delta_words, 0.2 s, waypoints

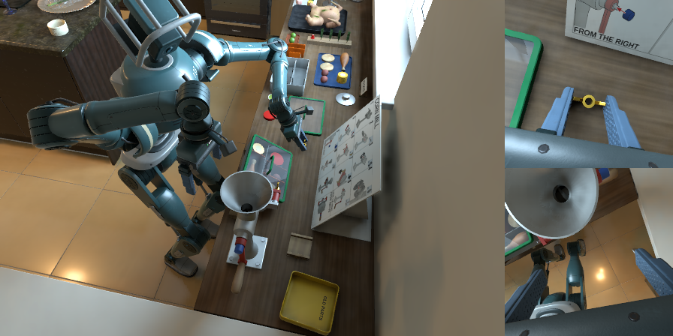R -110 643 534, 0 100 0, -43 0 -90, 110. L 206 1005 976, 51 86 -9, -19 1 -98, 38. Base. Camera 1020, 0 76 65, 100 0 0

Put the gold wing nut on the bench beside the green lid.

R right 0 L down 2 tipaway 0 close 38 B500500500
